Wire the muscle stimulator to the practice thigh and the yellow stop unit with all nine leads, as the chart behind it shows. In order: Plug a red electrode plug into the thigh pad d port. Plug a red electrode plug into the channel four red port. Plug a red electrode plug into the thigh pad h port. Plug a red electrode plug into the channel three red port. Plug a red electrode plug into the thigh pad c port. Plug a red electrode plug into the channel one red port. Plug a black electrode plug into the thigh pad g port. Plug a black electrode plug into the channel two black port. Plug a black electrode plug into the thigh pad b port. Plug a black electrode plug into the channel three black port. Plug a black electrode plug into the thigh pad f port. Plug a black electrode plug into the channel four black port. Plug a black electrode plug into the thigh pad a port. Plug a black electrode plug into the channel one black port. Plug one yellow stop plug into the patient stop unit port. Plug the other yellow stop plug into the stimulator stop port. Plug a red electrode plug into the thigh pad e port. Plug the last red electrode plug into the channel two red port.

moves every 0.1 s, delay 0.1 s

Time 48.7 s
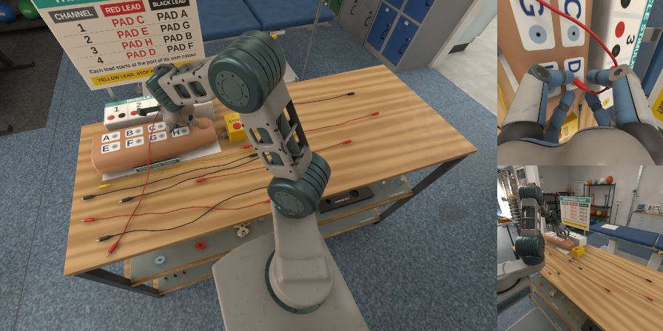C556 R441646400484585551550462578032t500474657i526500657m500525657r475500657e501555330 E482556

Rr499500500
hold
hold
R501482496t500498500i502500500m500502500r499500500
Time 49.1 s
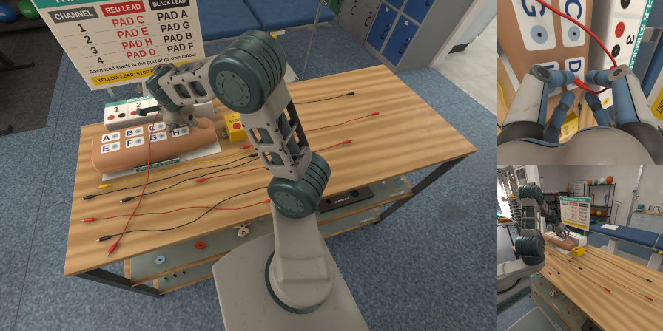C556 R441645400484585551550462578031t500475657i525500657m500525657r474500658e501555330 E482556

R502465492500499500500
R502454485500497500500
R500453481499494500500
R496458475499489500500
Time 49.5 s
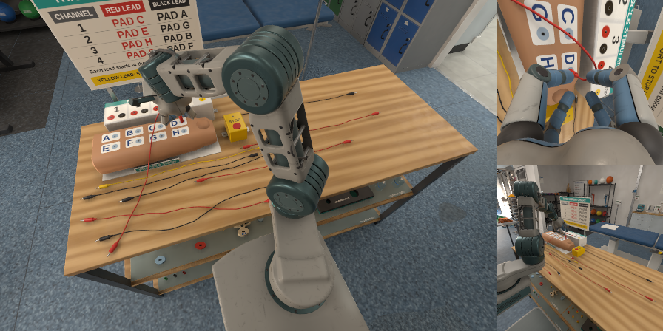C556 R442630395482585550547463580035t500473657i527500657m500527657r473500658e507551326 E482556

R493466471499485501500
R491477470499483501500
R490486471500482501500
R489492473501481502500
